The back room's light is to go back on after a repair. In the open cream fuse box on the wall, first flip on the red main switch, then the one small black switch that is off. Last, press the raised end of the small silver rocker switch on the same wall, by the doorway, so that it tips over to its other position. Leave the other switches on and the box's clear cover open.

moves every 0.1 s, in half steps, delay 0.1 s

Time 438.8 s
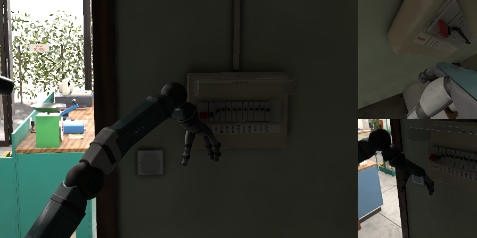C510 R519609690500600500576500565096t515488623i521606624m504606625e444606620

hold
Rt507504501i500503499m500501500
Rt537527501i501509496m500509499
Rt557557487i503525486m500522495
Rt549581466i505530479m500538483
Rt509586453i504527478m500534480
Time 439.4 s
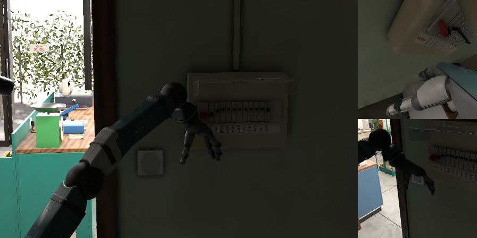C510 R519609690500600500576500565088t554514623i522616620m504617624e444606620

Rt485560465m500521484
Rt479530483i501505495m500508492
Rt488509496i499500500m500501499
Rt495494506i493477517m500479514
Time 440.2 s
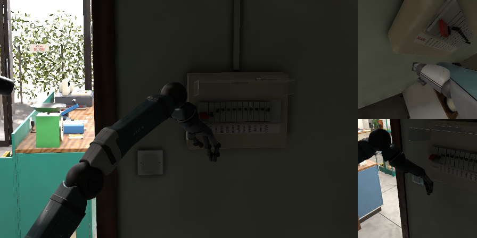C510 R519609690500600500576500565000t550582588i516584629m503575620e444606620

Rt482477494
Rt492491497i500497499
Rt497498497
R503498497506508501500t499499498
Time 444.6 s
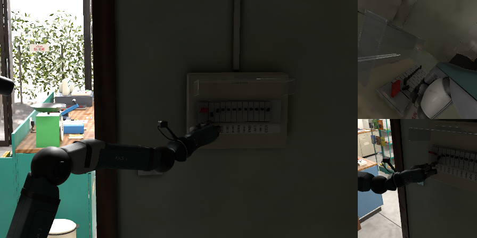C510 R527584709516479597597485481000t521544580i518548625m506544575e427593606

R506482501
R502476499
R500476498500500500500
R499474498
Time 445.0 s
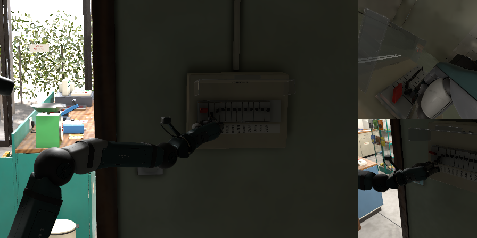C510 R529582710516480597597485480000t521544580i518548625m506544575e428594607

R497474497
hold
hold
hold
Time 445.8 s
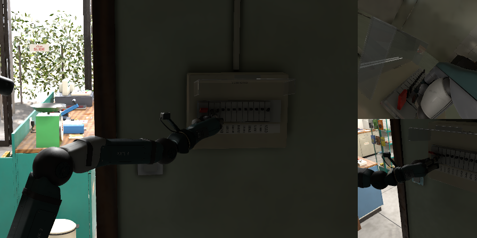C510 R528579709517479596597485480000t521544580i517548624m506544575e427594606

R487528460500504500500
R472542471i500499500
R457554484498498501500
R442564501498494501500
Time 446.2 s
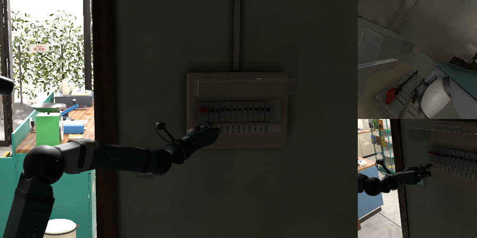C510 R524586701519479596596485478000t521544580i517548624m506544575e423591601

R431572513498490501500
R421578522497488503500
R415580527497486503500
R410580532497484503500
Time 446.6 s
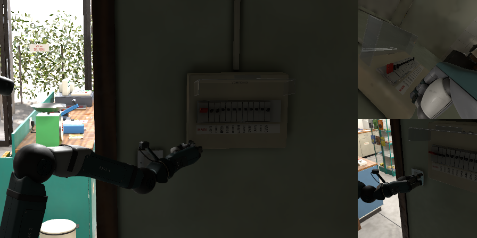C510 R510601704512481598598486485000t521544580i517548624m506543575e417590598

R411580537497482503500
R412576541495482505500
R418570542495482503500
R428558543495484503500
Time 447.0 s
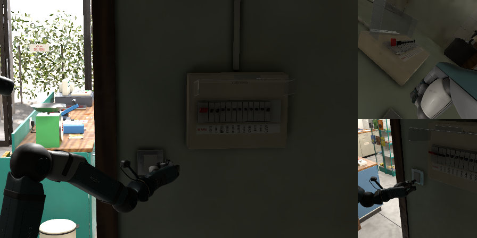C510 R492618710501484599599489497000t521544580i517548624m506543575e415590599

R442548544495486503500
R463532543498490501500
R480520541500492500500
R492508535
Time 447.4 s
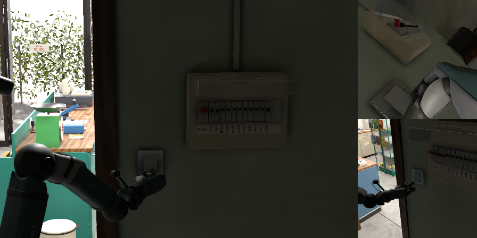C510 R481627719493486599599490506000t521544580i517548624m506543575e416591604

R496502528500496500500
R497498522
R498498516
R499500512
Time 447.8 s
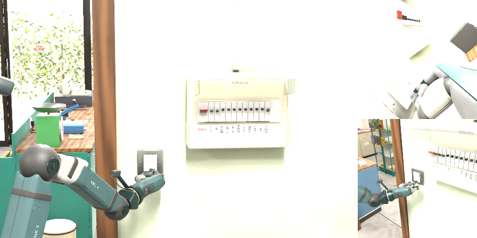C510 R481627724490486599599490508000t521544580i517547624m506543575e418592608

R498500508i500501500
hold
Ri500502501
R499500504i500501501
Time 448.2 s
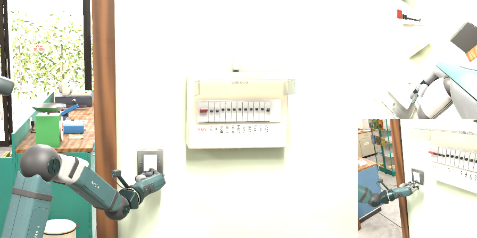C510 R481627724490486598599490508000t521544580i518546624m506543575e419592608

R500498492i499503501
R501498478498502500500
R502496455498506500500
R504496437498508501500i500499500
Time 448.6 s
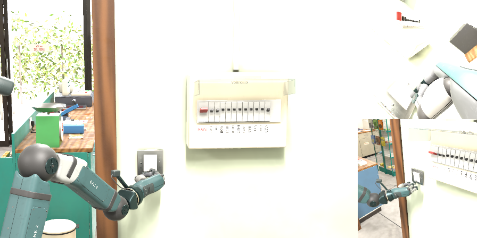C510 R481627722492487599599490507000t521544580i517549625m506543575e418592607

R505494427495508505500
R504494423492510506500
R505494425492510506500
R505496435493508504500
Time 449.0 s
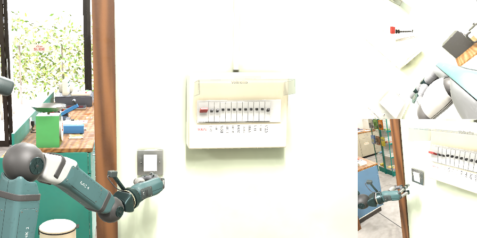C510 R482626706498490600600493501000t521544580i517547624m506543575e412589596

R505498454493506504500
R503498470495504503500
R502498484498502501500
hold
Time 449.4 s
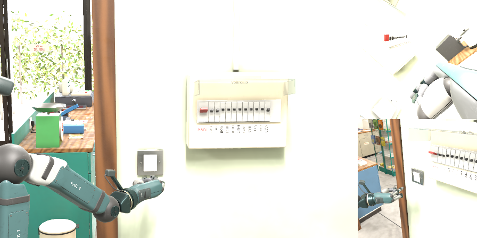C510 R483626697503494600600496497000t521544580i517547624m506543575e406588588

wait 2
Rt500500502i500504501
Rt499499515i499516504m500501511
Rt497483537i499534505m499512532
Rt495455540i502548500m498541546
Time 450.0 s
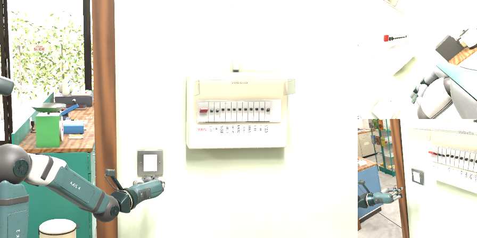C510 R483626697503494600600496497000t521544585i517551626m506543578e406588587

Rt495449525i504542496m499554536
Ri502526496m499543516
Rt499482498i503514496m500523501
Rt500492498i502506498m500512499
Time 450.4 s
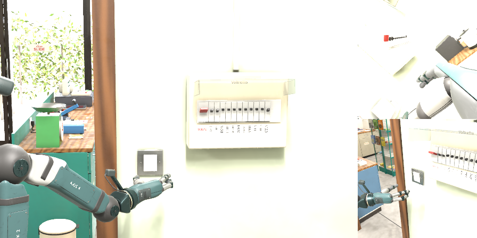C510 R483626697503494600600496497086t516496625i519600626m504594626e406588587

hold
hold
hold
hold
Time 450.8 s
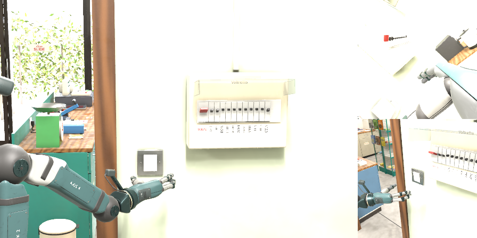C510 R483626697503494600600496497096t515488623i521606624m504606625e406588587

hold
hold
hold
hold
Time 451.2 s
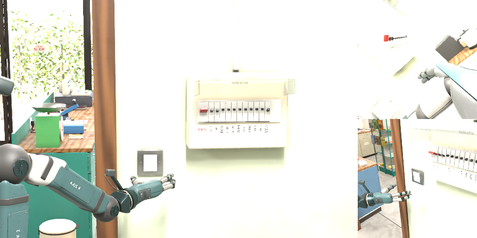C510 R483626697503494600600496497096t515488623i521606624m504606625e406588587

hold
hold
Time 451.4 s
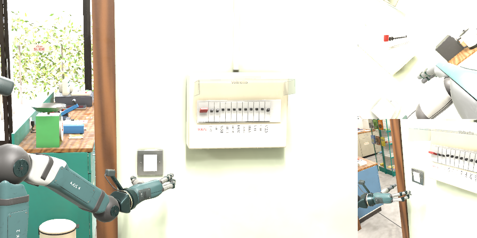C510 R483626697503494600600496497096t515488623i521606624m504606625e406588587

hold
hold
hold
hold
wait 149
done
